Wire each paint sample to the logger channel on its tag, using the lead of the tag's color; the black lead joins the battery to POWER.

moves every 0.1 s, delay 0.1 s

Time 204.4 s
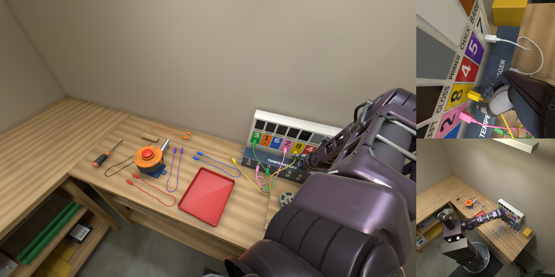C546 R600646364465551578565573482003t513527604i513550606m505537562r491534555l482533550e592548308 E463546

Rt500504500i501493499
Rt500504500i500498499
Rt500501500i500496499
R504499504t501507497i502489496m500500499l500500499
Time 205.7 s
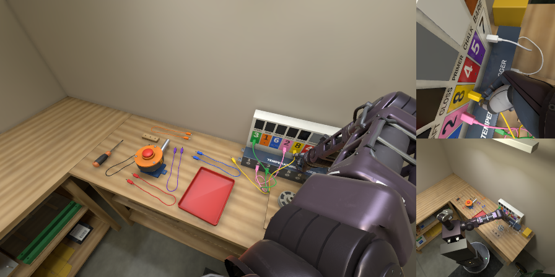C546 R600647367465553577565573479000t512534603i513548607m505537556r492534550l482533545e592550310 E463546

hold
R504496516m500500498r500501498l500501499
R504496518
R504496521
R504496522
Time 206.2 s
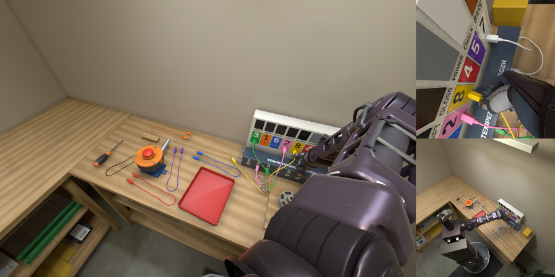C545 R600647367465553577565573479000t512534603i513548607m505537553r492535548l482534544e592550311 E463546

R504496520
R504497512
R504498504
R504499502
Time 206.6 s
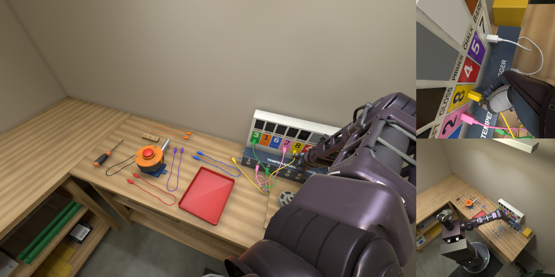C546 R600647367465553577565573480000t512534603i513548607m505537553r492535548l482534544e592550310 E463546

R504499501
R504498501
hold
hold
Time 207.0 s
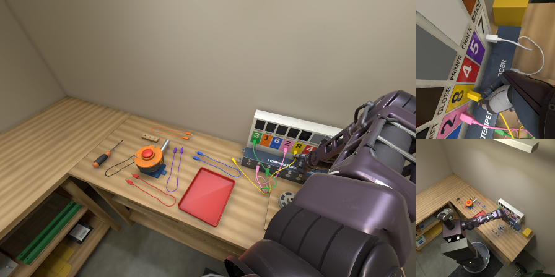C546 R600647365465552578565573481000t513533604i514547606m505537553r492535548l482534544e592549308 E463546

Rm500501500r500501500l500501500
Rt501509496i502485494m500500502r500500501l500500501
Rt500497500i500499498m500499506r500499503l500499503
Rt499489501i499509499m500500505r500499506l501499505
Rt499489501i499511499m500500503
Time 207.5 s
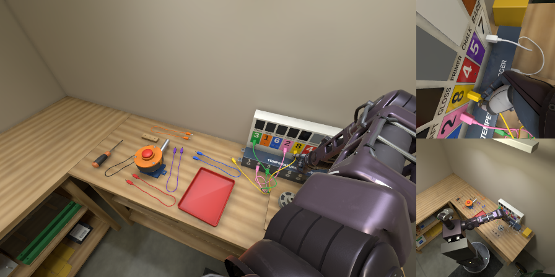C546 R600647365465551578565573481000t513531604i513548606m505537557r492534550l482533546e592548308 E463546

Ri499511499m500500502l500500503
Ri500506500m500500502r500500502
Rt501499500i500501500m500500502l500500501
Ri500498501m500500502
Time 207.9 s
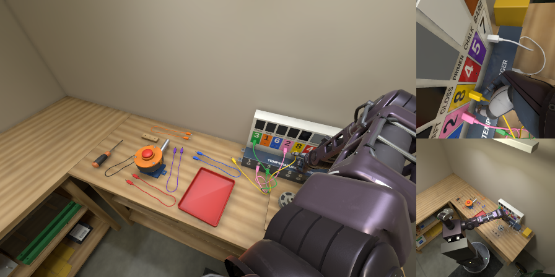C546 R600646365465551578565573482014t512522605i513559605m505537560r492534555l482533549e592548308 E463546

Rr500500501
R504499498
R508494490m500500501
R510489480
R506487470
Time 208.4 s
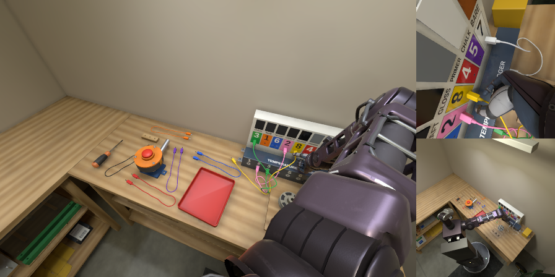C546 R601645362465551578565573481013t513521605i513557606m505537562r492534555l482533550e592547308 E463546

R500489462500500501500
R493492457
R488495456
R489497462e489488508
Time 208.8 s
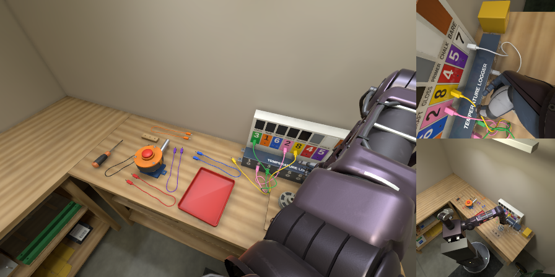C546 R598640346465551578565574482013t513521605i513557606m505537562r492534555l482533550e590539309 E463546

R492498472
R496500485
hold
hold
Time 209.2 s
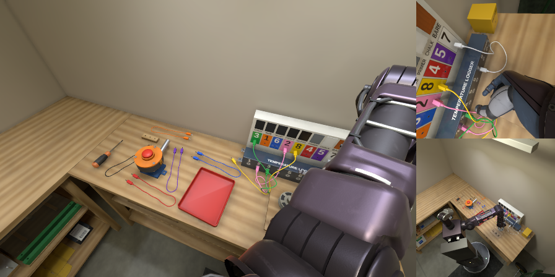C546 R595639336465551578565574481013t513521605i513557606m505537562r492534555l482533550e588537310 E463546

hold
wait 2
R503502500
hold
hold
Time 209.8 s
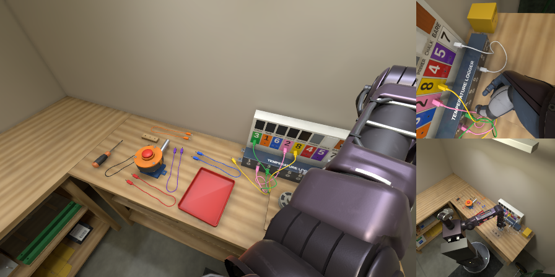C546 R595640336464551578565574481013t513521605i513557606m505537562r492534555l482533550e588537310 E463546

hold
B502502500
B509506500
B519512500
B529518500
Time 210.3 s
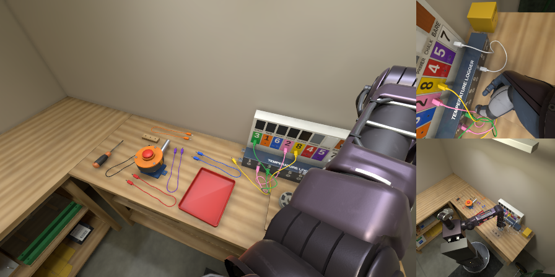C546 R594640337464551578565574482013t513521605i513557606m505537562r492534555l482533550e587537311 E463546

B538523500
B545527500
B550531500
R504502500 B553534500
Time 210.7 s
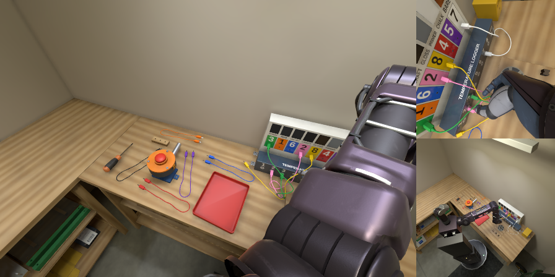C546 R594640337464551578565574482013t513521605i513557606m505537562r492534555l482533550e588537311 E463546

B554534500
B554534500
B551532501
B547530501
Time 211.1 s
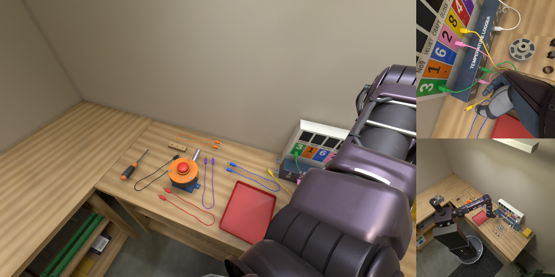C547 R594640332464552578565574481013t513521605i513557606m505537562r492534555l482533550e588536303 E463546

R503496491 B540526500
B533522501
B525516501
B516509500
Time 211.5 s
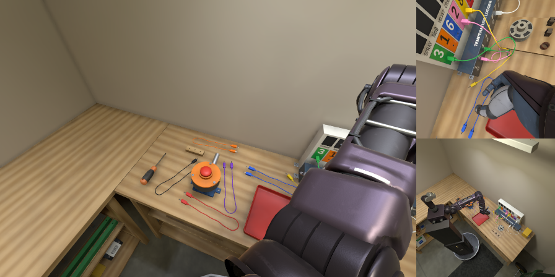C545 R596638336465550579565574482013t513521605i513557606m505537562r492534555l482533550e590536313 E463546

B507503499
hold
hold
hold
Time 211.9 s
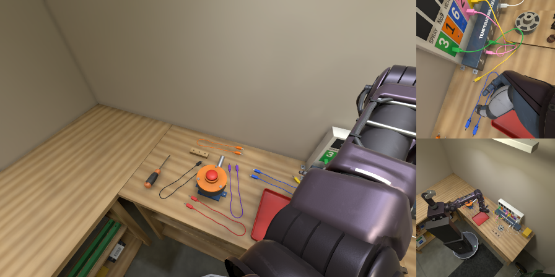C546 R595639336464551578565574481013t513521605i513557606m505537562r492534555l482533550e589536309 E463546

hold
hold
hold
hold
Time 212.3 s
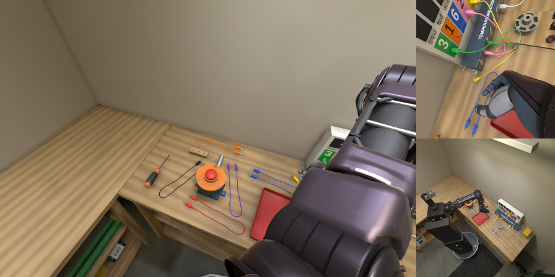C546 R595639337464551578565574481013t513521605i513557606m505537562r492534555l482533550e588536310 E463546

hold
hold
hold
R504502500497493498500
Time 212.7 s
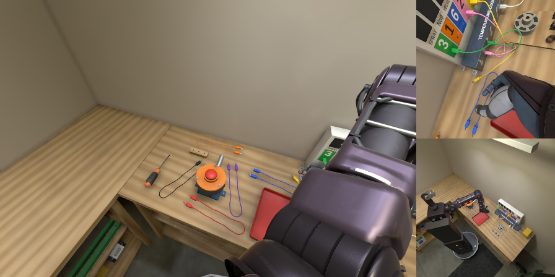C546 R595639337464551578565574482013t513521605i513557606m505537562r492534555l482533550e588536310 E463546

R506502500493486497500
R508502501491481495500
R508502502489478494500
R508502502488476492500
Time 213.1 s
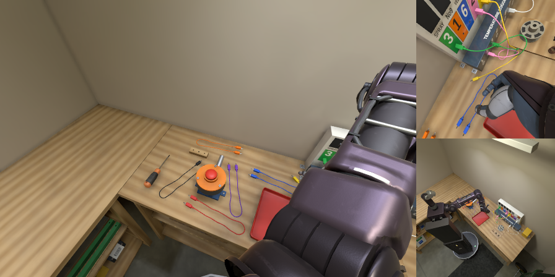C546 R595640336455559567571570487013t513521605i513557606m505537562r492534555l482533550e588535311 E463546

R508502502488476491500
R509502503489476491500
R509502504489476490500e490494507
R509503504489476489500e489495508
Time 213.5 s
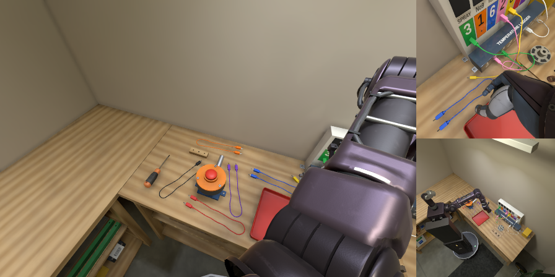C546 R597641336444574538580559502013t513521605i513557606m505537562r492534555l482533550e587533311 E463546

R507503503489477489500e489495508
R507503504489477488500
R506503504489478487500
R506503504490478486500
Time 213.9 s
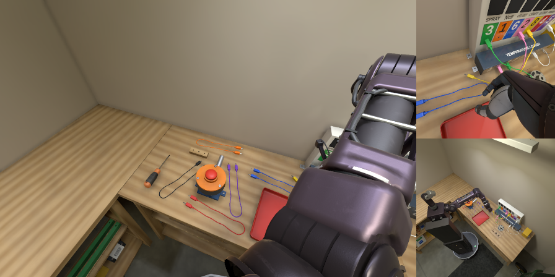C546 R599643336450586507585548522013t513521605i513557606m505537562r492534555l482533550e584533313 E463546

R504504502490478486500
R504505501490478486500
R504505501491479485500
R504505501492479484500
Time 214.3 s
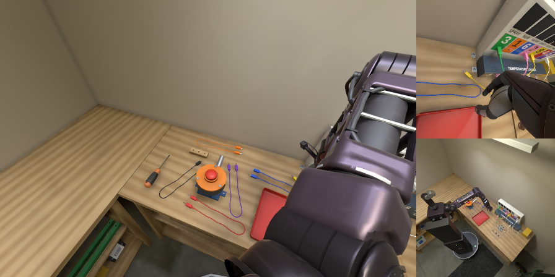C546 R600644335471593480583535543013t513521605i513557606m505537562r492534555l482533550e583533314 E463546

R502505501494479483500
R502505500495480482500
R503505499495480482500
R503506499496480481500
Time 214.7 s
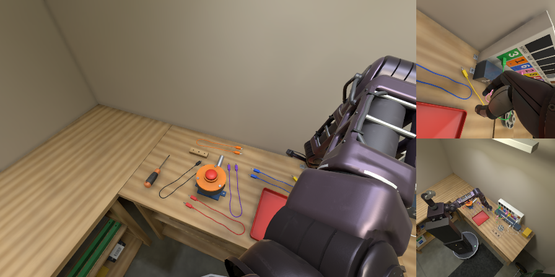C546 R602646335502594466574521564013t513521605i513557606m505537562r492534555l482533550e584536314 E463546

R503508500497480481500e508521497
R505516505499483482500e522537486
R509522511500485484500e536557466
R515528518501490487500e540580446
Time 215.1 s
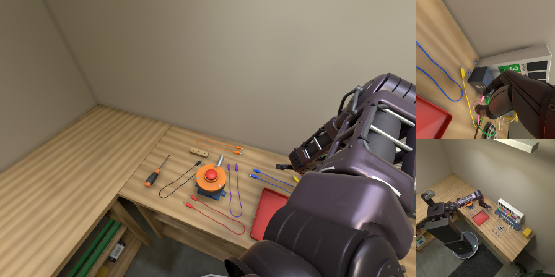C546 R603649336536587467557507582013t513521605i513557606m505537562r492534555l482533550e589545312 E463546

R516537524501495492500
R515541523500498497500
R508537521
R504526516500499500500
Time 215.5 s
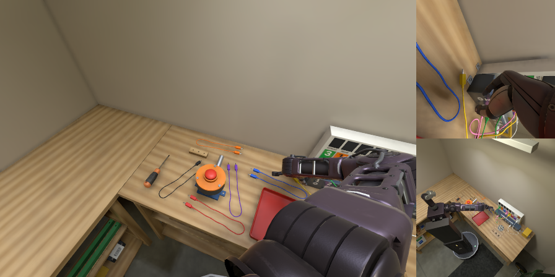C546 R609662345550582472550500587013t513521605i513557606m505537562r492534555l482533550e597577294 E463546

R502514508
R502506502
hold
hold
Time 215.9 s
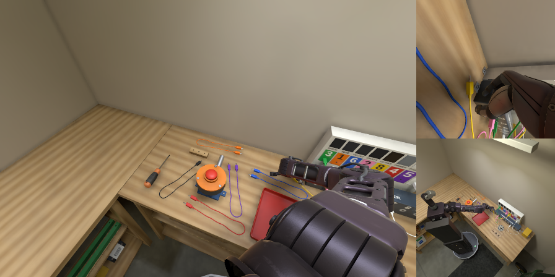C546 R610668349550582472549500587013t513521605i513557606m505537562r492534555l482533550e593585293 E463546

hold
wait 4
R501502499
hold
hold
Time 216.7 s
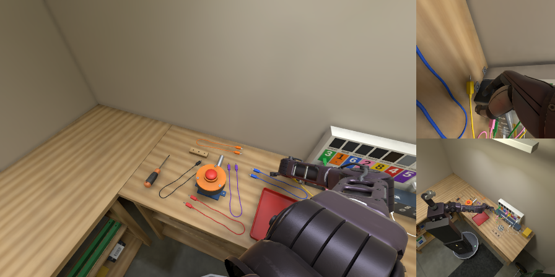C546 R610668349550582472549500587013t513521605i513557606m505537562r492534555l482533550e593585293 E463546

R502502500
R502503500t500504500i500496500
R502506499t500505499i501493498
R502511498t500503500i500497500
R502513497t500506498i501493498r500500499
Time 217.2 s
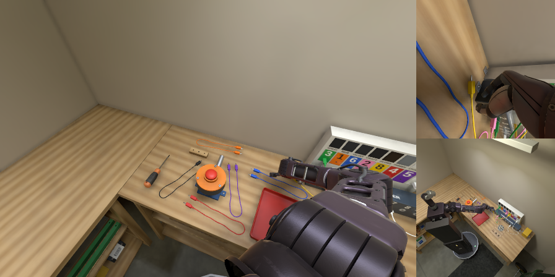C546 R610670349550582472549500587006t513525604i513552605m505537562r492534555l482533550e593586293 E463546

R502513497500499500500t500499500i500501500r499500500
R502513497t500499500r500500501
R502512498r500500501
R502509499
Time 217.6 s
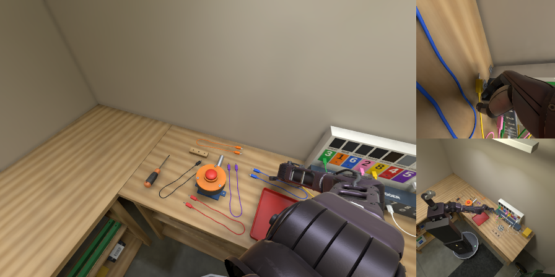C546 R610674348551582472548500588006t513526604i513552605m505537562r492534556l482533550e591590292 E463546

hold
Rt500500501i499501501
Rt500504499i500498499r500500499
Rt501509498i501492498m500500498r500500497l500500498
Rt501513496i502488496m500500497l501500498
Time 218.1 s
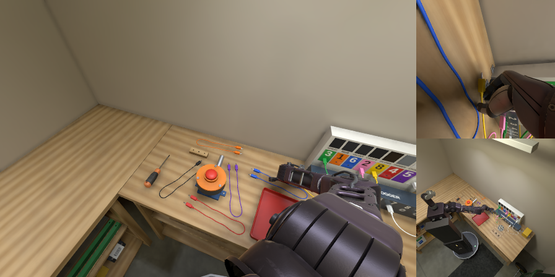C546 R610675348551582472548500588005t512526604i513552605m505537562r492534556l482533550e590592292 E463546

Rt501510497
R501502499t500503499i500498499m500500497r500500498l501500498
Rt500499501i499502501r500500498
Ri500501501m500500497r500500498l500500498
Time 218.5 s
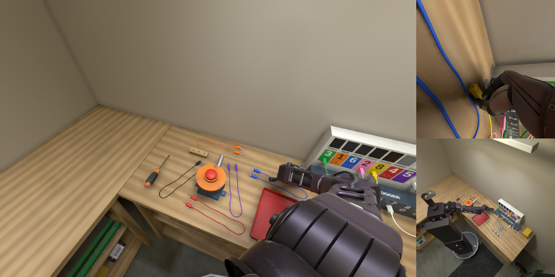C546 R610676348551582472548500588000t513533603i514546603m505537559r492534553l483533547e590592292 E463546

Rt501500500r500501498
Rt501502500i500499500m500500498l500501499
R502502499t500503499i500498499
R500498492r500501499l500501499
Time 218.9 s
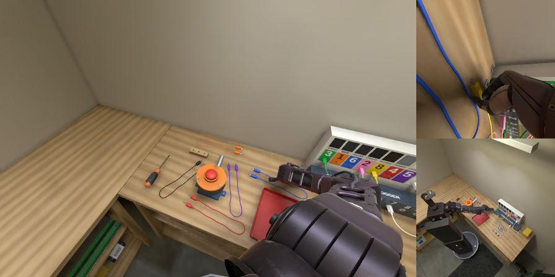C546 R610676348551582472548500588000t513532603i514546604m505537556r492534550l482534545e590592292 E463546

R498494483500501501500
R498493476500502501500t500501500i500499500
R500495471500503501500t501502500i500498500
R504496468501506502500t501503499i501497499
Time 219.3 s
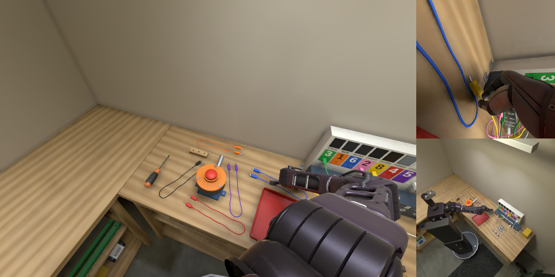C546 R609673340549582472550500587000t512533603i514546604m506537555r492535549l482534545e594587290 E463546

R509495468502510503500t501505499i501496499m500500499r500500499
R512495467502512503500t501504499l500500499
R513496467502512503500t501502500i500498500
R512498467502513504500e508483498
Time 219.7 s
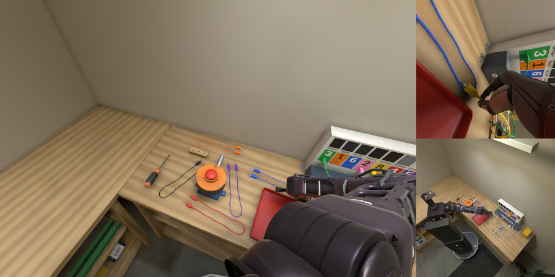C546 R612670327542585468561500579000t513533603i514546604m506537555r492535549l482534544e600580286 E463546

R511499468502513503500m500500501l500500501
R508502471502513503500t500503499i500497499r500500501
R504505474502513502500
R502508476502513502500t501503499
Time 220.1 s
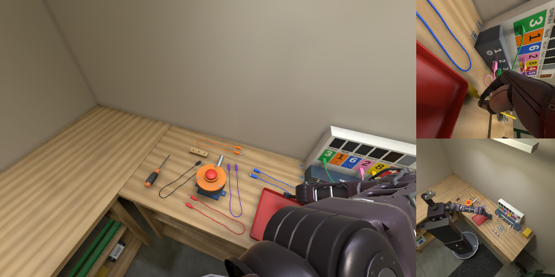C546 R614670314532588464575500567000t512533604i514546605m506537555r492535549l482534545e604574284 E463546

R501509477502513502500
R501508478502512502500m500500501
R500508478502512502500e500503496
R500508478502512502500e499501502
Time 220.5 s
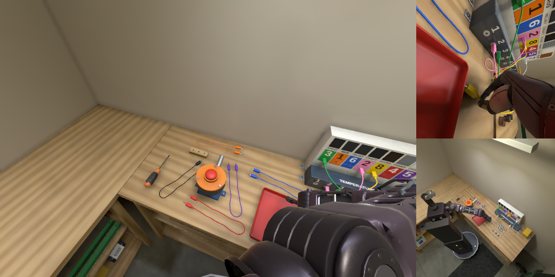C546 R614673304523589462585500552000t512533604i514546605m506537556r492535550l482534545e605576279 E463546

R500508481502511501500e499499504
R501506488502507501500e499500504
hold
hold
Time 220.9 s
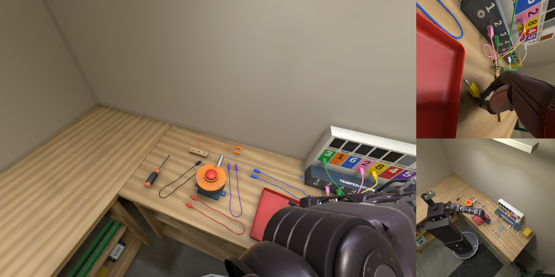C546 R613675298517591462591500541000t512533604i514546605m506537556r492535550l482534545e605576279 E463546

hold
Rt501502499i500498499r500500501l501500501
Rt501497500i500503500m500500502r500499502l500500501
Rt500491501i499509501m500501503r500498503l500499504
Rt500489501i499511501m500500505r500498503
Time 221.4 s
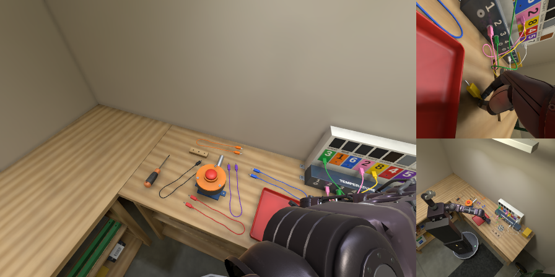C546 R613675298517591462591500541000t513531604i514547604m506537558r492534551l482534546e605575279 E463546

Rm500499503r500499503l500499503
Rt500496500m500499503l500499502
Rr500501502
hold
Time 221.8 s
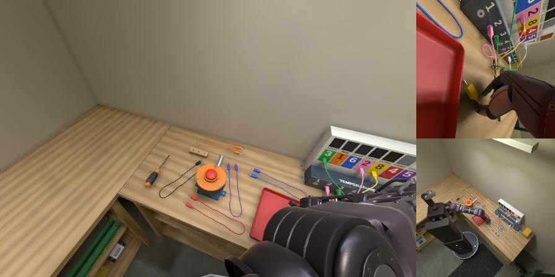C546 R613675298517591462591500541012t512522604i513557605m506537562r492533554l482533550e605575279 E463546

hold
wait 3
R502497500
R502489500e499483518
R502481500e496471532
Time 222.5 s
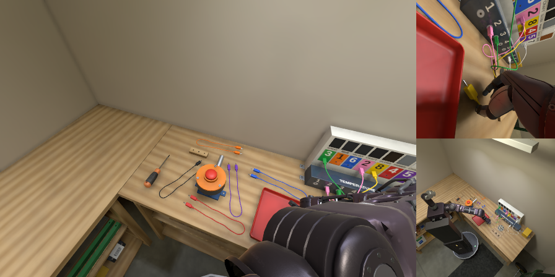C546 R613674298517591462591500541012t513522604i513557605m506537563r492534555l482532550e605575279 E463546

R501478501e490463543
R500479500e479464553
R501481499
R502485500
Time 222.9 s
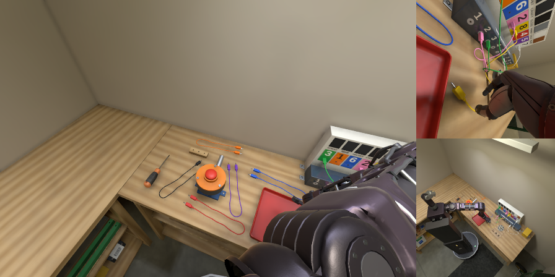C546 R613666298517591462591500541012t513522604i513557605m506537563r492534555l482532550e601561295 E463546

R502493500
hold
hold
hold
